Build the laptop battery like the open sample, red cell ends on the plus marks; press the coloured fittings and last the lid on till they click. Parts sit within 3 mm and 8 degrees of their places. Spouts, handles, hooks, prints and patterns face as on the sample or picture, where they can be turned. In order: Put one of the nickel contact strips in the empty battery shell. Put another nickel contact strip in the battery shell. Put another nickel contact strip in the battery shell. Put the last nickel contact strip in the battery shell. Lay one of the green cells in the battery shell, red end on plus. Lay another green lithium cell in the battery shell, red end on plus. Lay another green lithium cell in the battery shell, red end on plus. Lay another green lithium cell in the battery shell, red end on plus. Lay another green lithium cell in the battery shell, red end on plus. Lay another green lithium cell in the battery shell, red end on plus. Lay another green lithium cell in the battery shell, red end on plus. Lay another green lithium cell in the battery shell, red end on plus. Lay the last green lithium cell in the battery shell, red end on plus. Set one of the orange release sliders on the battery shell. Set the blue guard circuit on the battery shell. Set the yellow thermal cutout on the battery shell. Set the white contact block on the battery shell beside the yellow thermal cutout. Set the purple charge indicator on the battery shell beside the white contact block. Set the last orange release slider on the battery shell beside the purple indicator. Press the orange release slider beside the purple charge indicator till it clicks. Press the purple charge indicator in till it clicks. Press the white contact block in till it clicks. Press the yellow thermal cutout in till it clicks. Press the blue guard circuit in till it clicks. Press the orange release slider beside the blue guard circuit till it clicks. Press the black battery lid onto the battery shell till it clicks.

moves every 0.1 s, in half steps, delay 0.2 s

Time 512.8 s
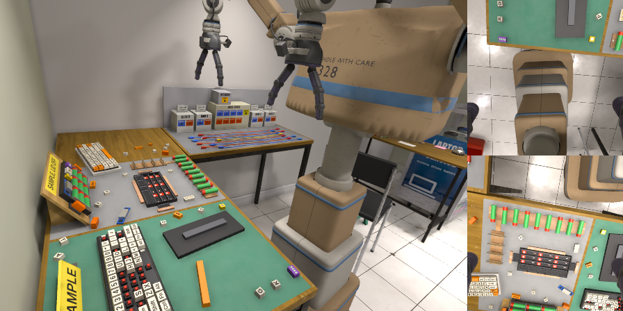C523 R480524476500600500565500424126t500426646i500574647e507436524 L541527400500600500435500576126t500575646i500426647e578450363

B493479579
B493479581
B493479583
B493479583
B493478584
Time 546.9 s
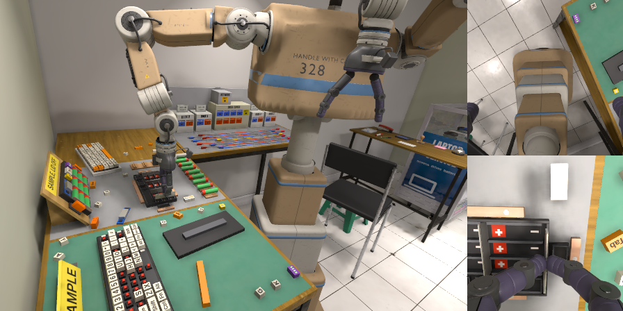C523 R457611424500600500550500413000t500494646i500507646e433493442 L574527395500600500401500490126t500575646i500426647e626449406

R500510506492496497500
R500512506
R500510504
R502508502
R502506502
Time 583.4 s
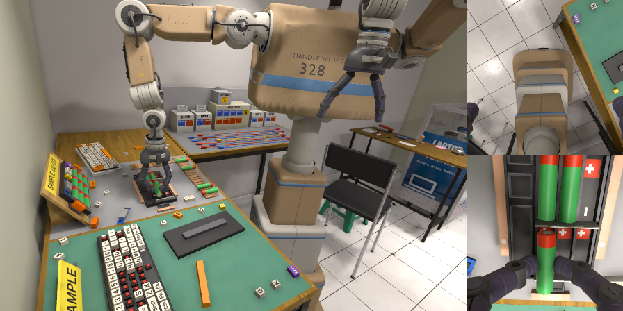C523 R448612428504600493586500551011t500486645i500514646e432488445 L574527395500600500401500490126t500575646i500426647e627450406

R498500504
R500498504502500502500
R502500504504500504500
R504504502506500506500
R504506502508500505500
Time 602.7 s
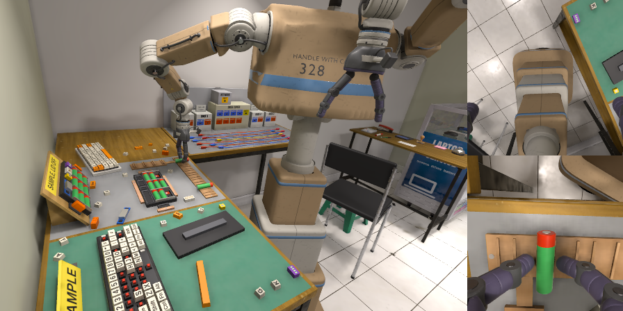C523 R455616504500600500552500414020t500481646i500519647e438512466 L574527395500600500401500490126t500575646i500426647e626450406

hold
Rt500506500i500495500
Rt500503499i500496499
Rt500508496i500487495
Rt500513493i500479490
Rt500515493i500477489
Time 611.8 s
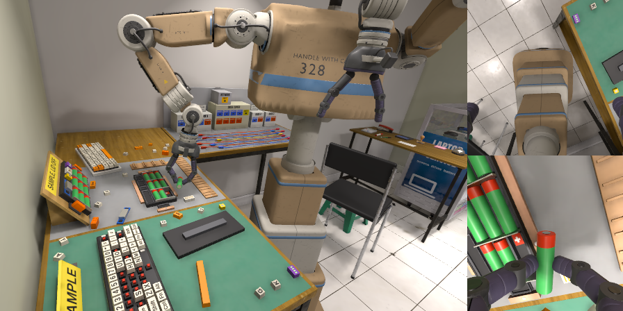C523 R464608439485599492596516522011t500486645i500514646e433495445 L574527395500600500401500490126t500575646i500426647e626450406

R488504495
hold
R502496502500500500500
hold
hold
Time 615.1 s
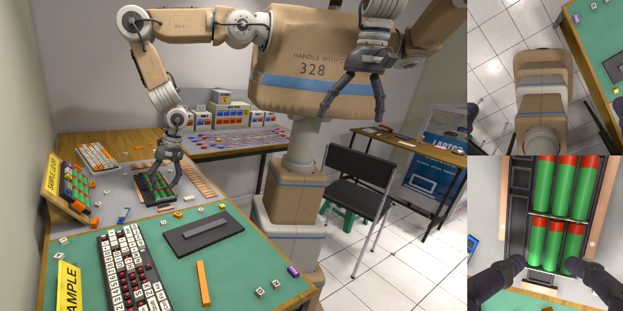C523 R451608428484598490576518562036t500473646i500527646e432491444 L574527395500600500401500490126t500575646i500426647e626450406

R430496425514434495500
R430496425512434495500
R430496425510436495500
R432496425510436493500
R432498425508438493500
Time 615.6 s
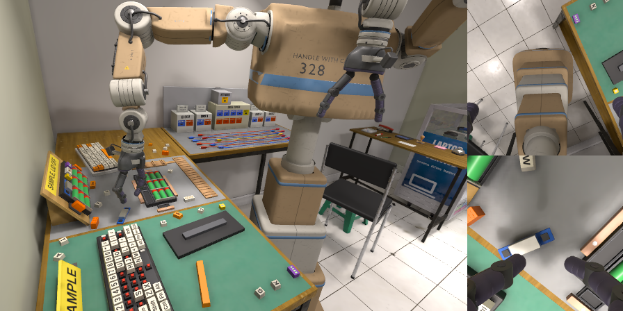C523 R432608408493600496530506595037t500473646i500527646e433490442 L574527395500600500401500490126t500575646i500426647e627450406

R441500436506450496500
R454504451504464498500
R472504472502480500500
R489500491500492502500
hold
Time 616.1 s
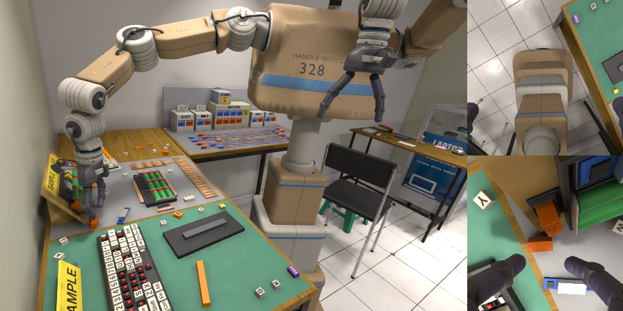C523 R417609390501600500486500599037t500473646i500527646e439504429 L574527395500600500401500490126t500575646i500426647e627449406

hold
hold
hold
hold
hold
hold
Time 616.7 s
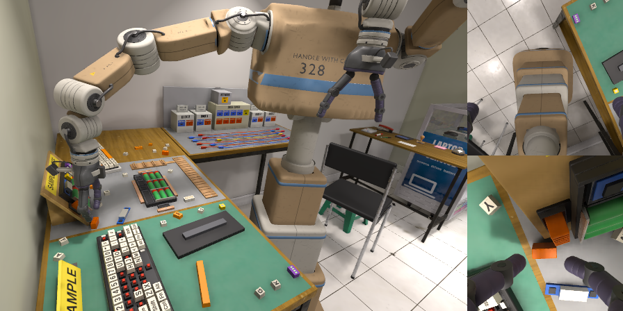C523 R416609390500600500484500599037t500473646i500527646e440506427 L574527395500600500401500490126t500575646i500426647e627449406

R504510506500494500500
R506524506500490500500
R504530504498492500500
R502524502
R504512502500498500500
hold
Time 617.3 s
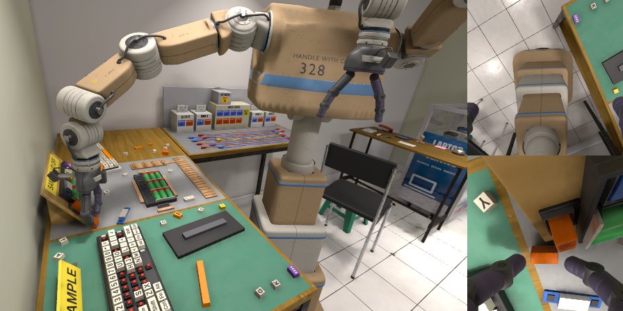C523 R416614390500600500479500598037t500473646i500527646e442509425 L574527395500600500401500490126t500575646i500426647e627449406

hold
R502496506
Rt500504500i500495500
hold
Rt500504500i500495500
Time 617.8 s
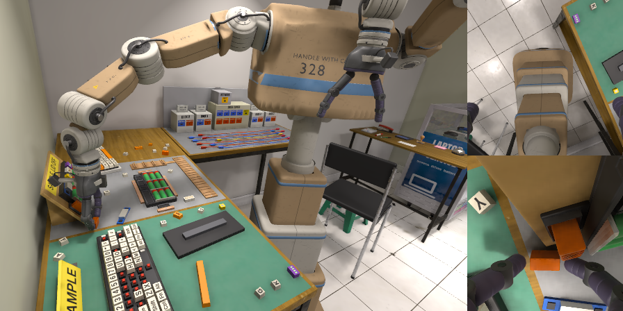C523 R416616390500600500479500598037t500473646i500527646e444511423 L574527395500600500401500490126t500575646i500426647e627449406

Rt500504500i500495500
Rt500504500i500495500
Rt500503499i500494498
Rt500512495i500480492
Rt500521490i500468484
R504494504t500524489i500465482
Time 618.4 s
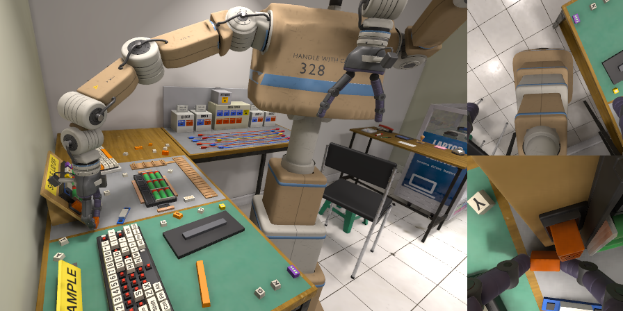C523 R416616390500600500479500598025t500478646i500521647e444511423 L574527395500600500401500490126t500575646i500426647e627449406

R504490504t500524489
R504484504i500465482
R504470504500502500500
R509456507500508500500
R534454527500528500500
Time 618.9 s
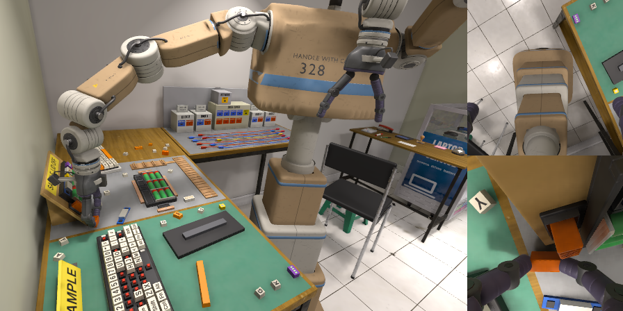C523 R416615390500600500479500598022t500480645i500519646e443510424 L574527395500600500401500490126t500575646i500426647e627449406

R562460547500550500500
R581474560498566500500
R589488563498574498500
R593496565500580498500
R595498565500582498500
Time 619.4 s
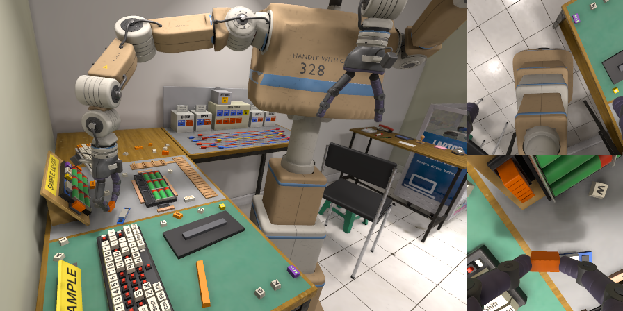C523 R427606398499600500511500599022t500480645i500519646e435497437 L574527395500600500401500490126t500575646i500426647e627449406

R593500567500582498500
R589502565500578498500
R568516551500562498500
R543528533500540498500
R521522514500520498500
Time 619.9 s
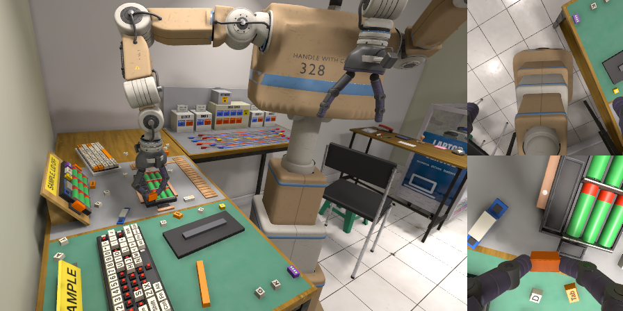C523 R451607414499600499575501566022t500480645i500519646e433491442 L574527395500600500401500490126t500575646i500426647e627450406

hold
R502498502
hold
hold
R500502502504500500500
R500508502506502502500
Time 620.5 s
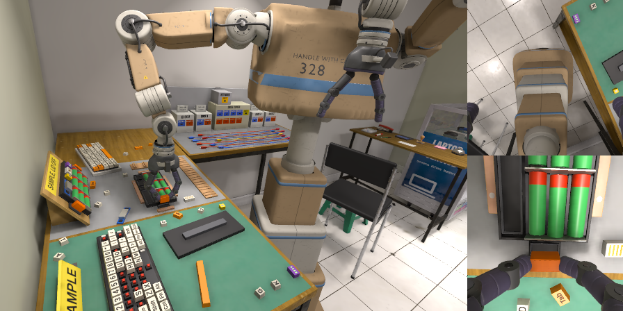C523 R457611418500600499586500551022t500480645i500519646e433495441 L574527395500600500401500490126t500575646i500426647e626449406

R500510502504502502500
R502510502
R502510502
R502508502
hold
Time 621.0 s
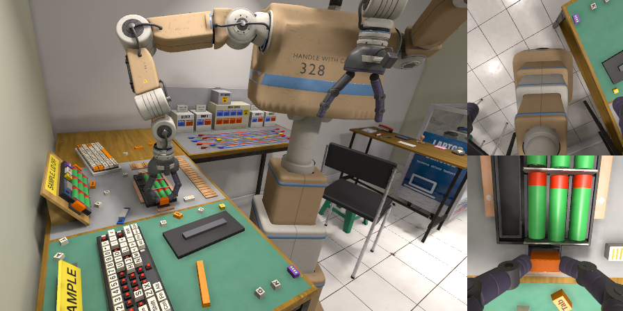C523 R457614419500600503586499550022t500480645i500519646e434498441 L574527395500600500401500490126t500575646i500426647e626449406

hold
hold
hold
hold
hold
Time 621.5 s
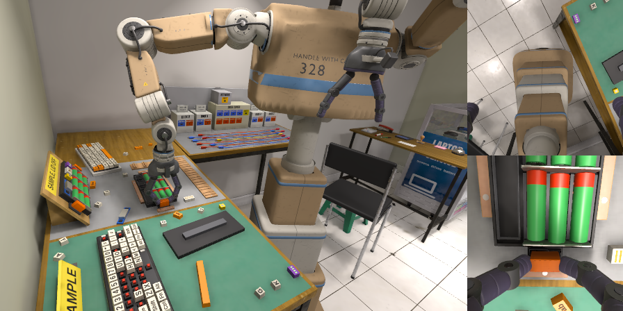C523 R457615419500600503586499550022t500480645i500519646e434500440 L574527395500600500401500490126t500575646i500426647e626449406

R500496502
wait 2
R502498502
Rt500519492i500471486
Rt500507498i500488496
R500496502t500499500i500501500
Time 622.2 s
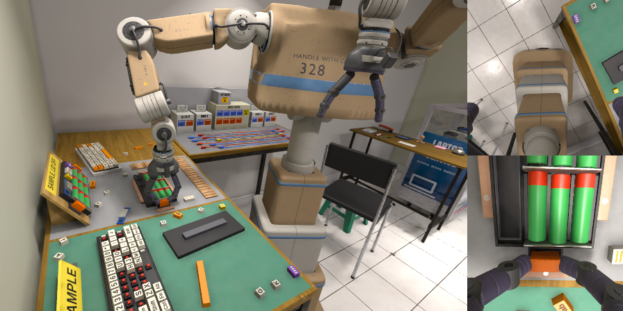C523 R457615419500600503586499550022t500480645i500519646e434500440 L574527395500600500401500490126t500575646i500426647e626449406

Rt500497500i500503500
hold
R502496502
R502494502
R500478500500502500500i500501500
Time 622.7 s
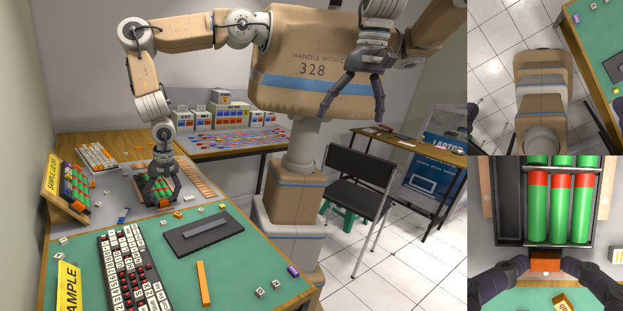C523 R457615418500600503586499550028t500477645i500522646e434500441 L574527395500600500401500490126t500575646i500426647e626449406

R492460497500506500500i500502500
R464462481500518500500t500499501
R431472459498534500500
R412484449496542500500t500499501
R408494447496544500500
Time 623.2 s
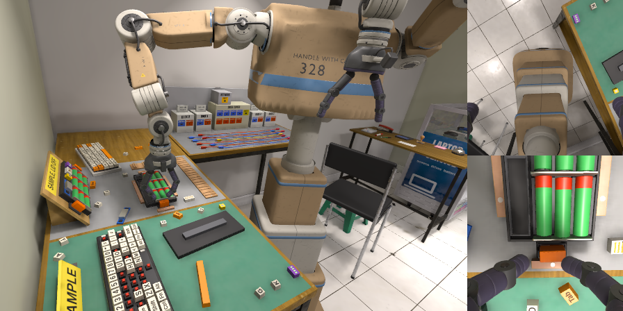C523 R453609416500600502589499545030t500476645i500524646e433494441 L574527395500600500401500490126t500575646i500426647e626449406

R423502458498536500500
R443506468498528500500
R473504484498516502500
hold
R500496502
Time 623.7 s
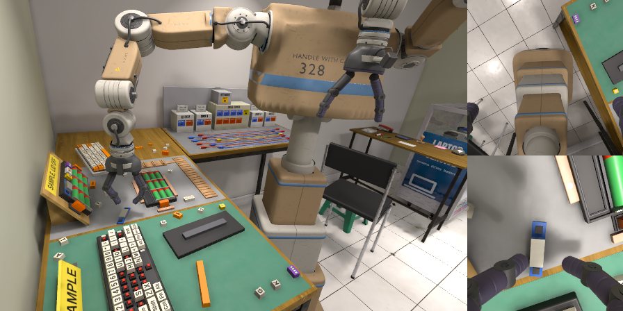C523 R432609404501600500599499512032t500475646i500524646e434496439 L574527395500600500401500490126t500575646i500426647e627449406

hold
R502498502t500504500i500497501
R502512502t500504499i500497499
R504528500500498500500t500503500i500498500
R504536502t500503499i500497499
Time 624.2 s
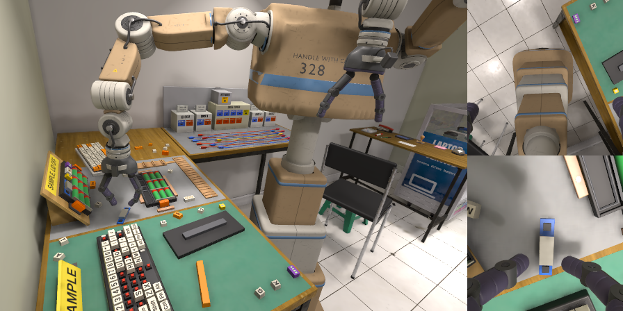C523 R430610403500600500600500509029t500477646i500523646e434497439 L574527395500600500401500490126t500575646i500426647e627449406

R502532502t500500501i500499501
R502518502t500502500i500497500
Rt500499501i500500501
Rt500499500
hold
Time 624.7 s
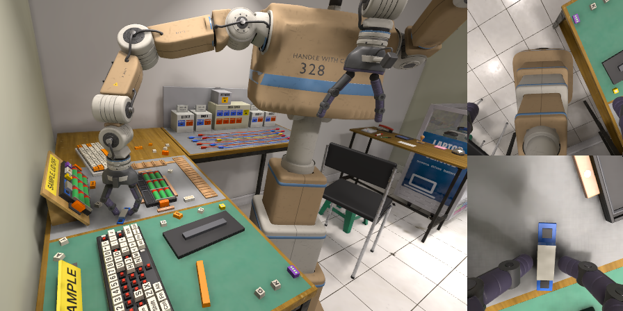C523 R431617403500600500599500510022t500480646i500520646e436504437 L574527395500600500401500490126t500575646i500426647e627449406

Rt500506500i500495500
Rt500506500
Rt500506500i500494500
Rt500506500i500495500
Rt500503499i500497499
Rt500505497i500492496
Rt500508496i500487494
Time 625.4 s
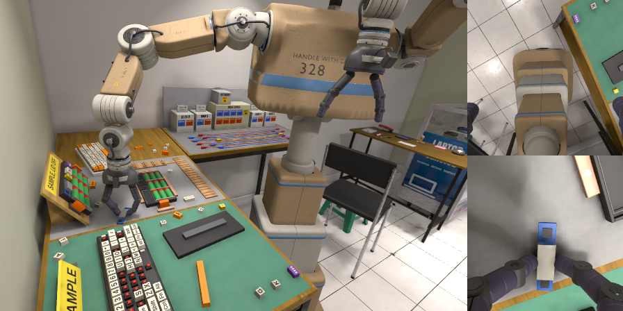C523 R431617403500600500599500510014t500485647i500516647e436504437 L574527395500600500401500490126t500575646i500426647e627449406

Ri500486494
Rt500509496i500487495
R502494504
R502488504t500509497
R502472504500498500500t500508497
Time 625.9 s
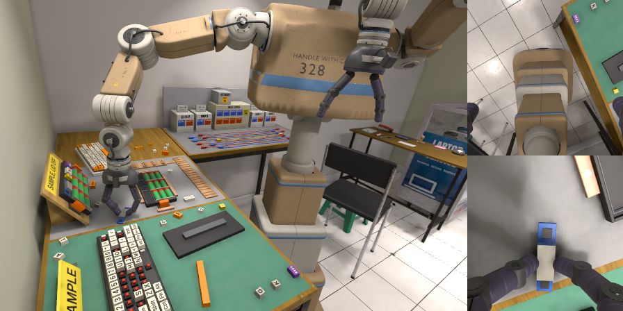C523 R431617403500600500599500510012t500486646i500515646e436504437 L574527395500600500401500490126t500575646i500426647e627449406

R502458506500494498500
R513454533504482494500
R527460568505466490500
R535476590505458486500
R537492597507456483500
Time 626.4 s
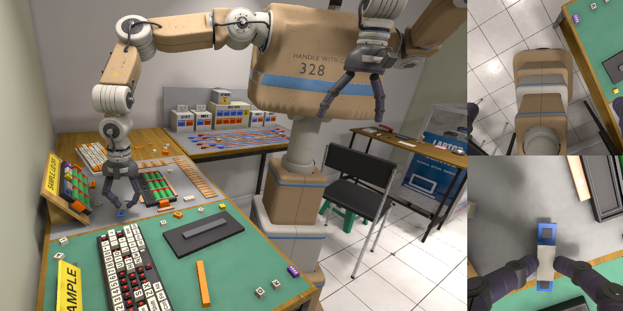C523 R432611405502600501599498516012t500486646i500515646e434497439 L574527395500600500401500490126t500575646i500426647e627449406

R532506580505462486500
R522516554503470488500
R512512529501484492500
R505504512
hold
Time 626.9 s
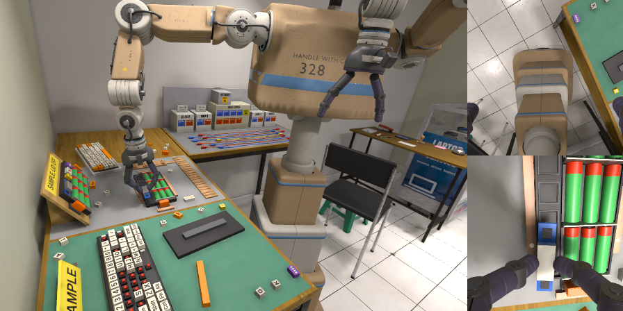C523 R440610426512599508586485549012t500486646i500515646e432489443 L574527395500600500401500490126t500575646i500426647e627450406

hold
R502502502498500502500
R502508502
R502510502498500502500
R500510502
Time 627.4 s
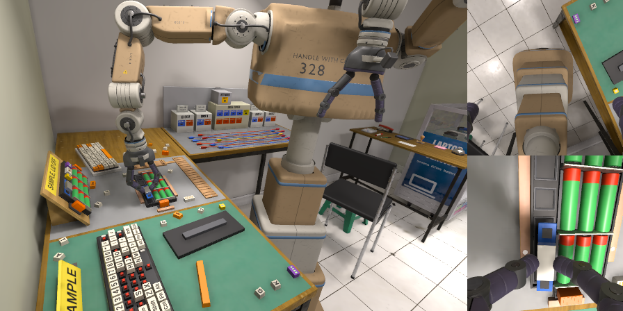C523 R440611427513599508585485550012t500486646i500515646e432490443 L574527395500600500401500490126t500575646i500426647e627449406

R500508502
R502506504
hold
hold
hold
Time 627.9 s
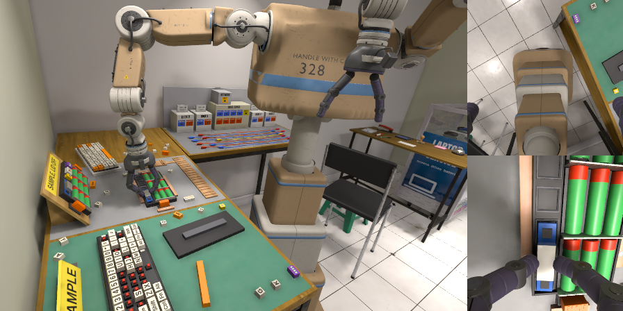C523 R440614427512599507585486550012t500486646i500515646e433493443 L574527395500600500401500490126t500575646i500426647e627450406

Rt500504499i500494498
Rt500501500i500499500
Rt500498500i500502500
Rt500496500i500504500
Rt500495500
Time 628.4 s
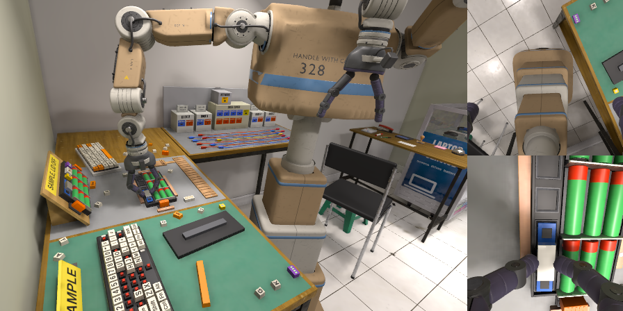C523 R440614427512599507585486550013t500486646i500516647e433493443 L574527395500600500401500490126t500575646i500426647e627450406

Rt500496500
Rt500497500
hold
R502486502
R506468502
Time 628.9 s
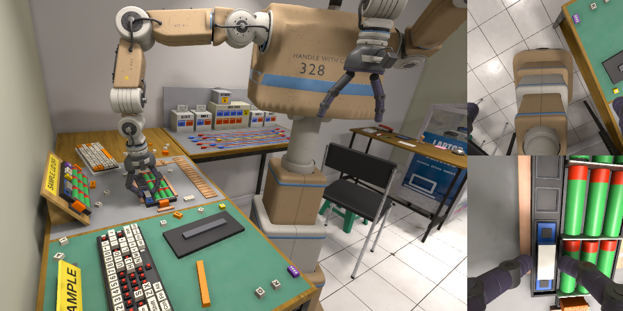C523 R440615427512599507585486550023t500480646i500520647e433493443 L574527395500600500401500490126t500575646i500426647e627450406

R530460500498500502500
R568468499498502504500
R596480497498504504500
R608490496496504506500
R608496496496504506500
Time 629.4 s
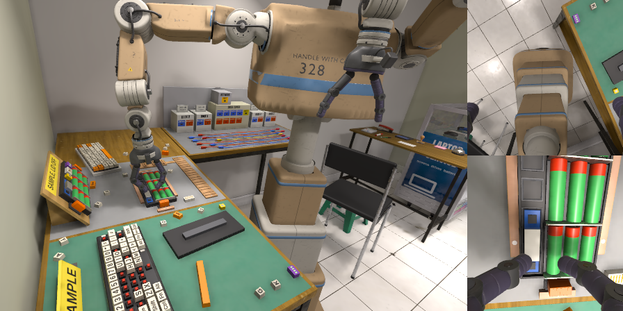C523 R447608427511599507586487550024t500479646i500520647e432487443 L574527395500600500401500490126t500575646i500426647e627449406

R610498498496506506500
R608498498496506506500
R612498498496504506500
R610498496496504506500
R606498496496504506500e560604447
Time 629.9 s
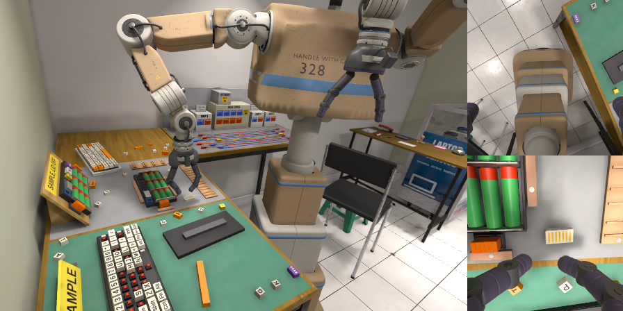C523 R475608425505600503588494546024t500479646i500520647e434500441 L574527395500600500401500490126t500575646i500426647e626449406

R596502497496504506500e571594434
R574506496e570566439
R548506498e549538458
R520502502e521512480
Re506502496
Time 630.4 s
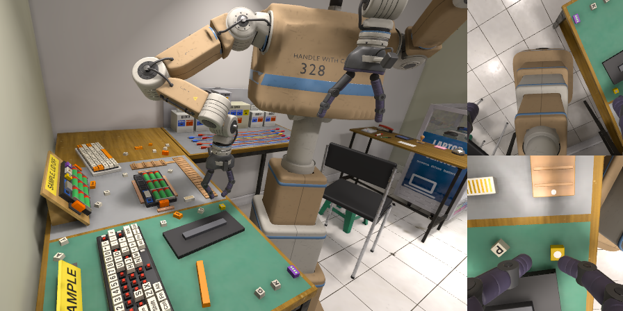C523 R501608423501600500590499544024t500479646i500520647e449524427 L574527395500600500401500490126t500575646i500426647e626450406

hold
hold
R504514504500494502500
R506532504500490502500
R502536504500492500500
